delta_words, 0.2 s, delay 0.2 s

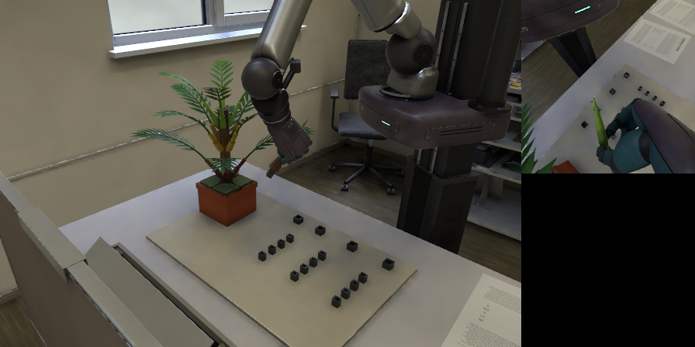R 58 381 872, -21 72 66, 81 51 -30, 3, tips 15 33 124, 16 57 125, 7 45 62, -10 42 56, -22 42 51. Base. Camera 673, 0 45 89, 100 1 0

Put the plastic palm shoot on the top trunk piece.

R left 51 up 95 near 9 tipnear 13 cw 29 tipleft 9 close 3t501511497i502489496m500500500r500499500l500500500 B500500500
